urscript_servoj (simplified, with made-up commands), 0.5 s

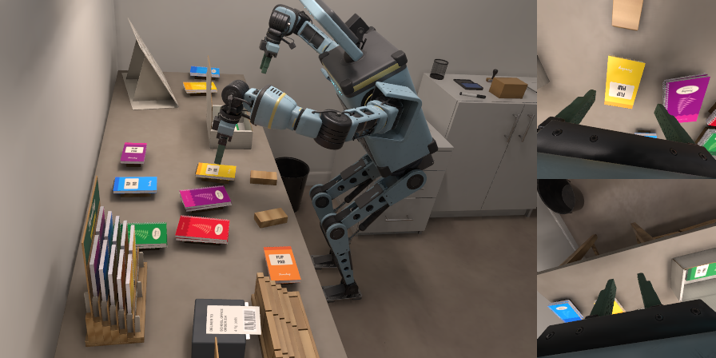R joints 153 62 -93 127 -76 95 -113, 426 -266 180, 22 0 -97, 2 100 1, 38. L joints 131 43 -86 71 89 -91 15, 656 335 112, 17 -3 -99, 22 98 1, 102. Torso joints 311. Base. Camera 807 1685 882, -19 -82 -53, -98 17 10
right: servoj([2.6765, 1.0848, -1.6175, 2.2173, -1.3245, 1.6574, -1.9758])
right: rq_move(167)
left: servoj([2.2833, 0.7500, -1.5051, 1.2354, 1.5561, -1.5870, 0.2659])
left: rq_move(18)
set_torso([0.311])
set_base([0.000, 0.000, 0.0000])

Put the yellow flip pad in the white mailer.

right: servoj([2.6750, 1.0854, -1.6185, 2.2179, -1.3259, 1.6562, -1.9759])
left: servoj([2.2422, 0.7355, -1.5499, 1.2432, 1.5459, -1.5103, 0.3074])
set_base([0.000, 0.000, -0.0003])
